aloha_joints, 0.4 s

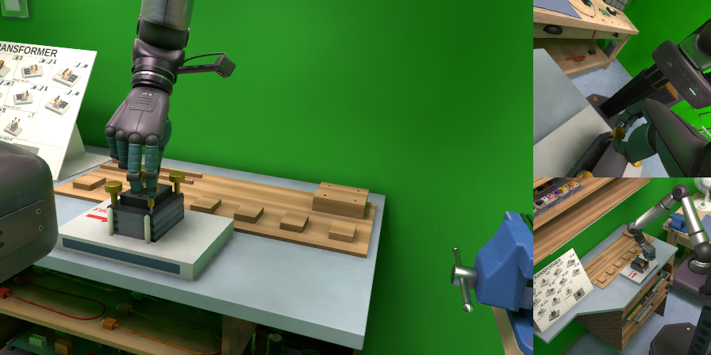R joints 28 54 44 100 -34 80 -164, 408 1 121, 1 6 -100, -96 -29 -3, 16, tips 14 32 124, 24 64 125, 6 62 125, -10 43 56, -22 42 50. Torso joints 828. Base. Camera -103 -341 361, 89 29 -34, 33 -94 6
[0.486, 0.945, 0.773, 1.746, -0.593, 1.399, -2.869, 0.17, 0.014, 0.032, 0.124, 0.024, 0.064, 0.125, 0.006, 0.062, 0.125, -0.010, 0.043, 0.056, -0.022, 0.042, 0.050, 0.828, 0.000, 0.000, 0.000]

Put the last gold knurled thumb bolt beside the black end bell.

[0.478, 0.968, 0.760, 1.743, -0.607, 1.379, -2.863, 0.02, 0.017, 0.052, 0.117, 0.022, 0.052, 0.121, 0.006, 0.054, 0.121, -0.010, 0.043, 0.056, -0.021, 0.041, 0.051, 0.828, 0.000, 0.000, 0.000]
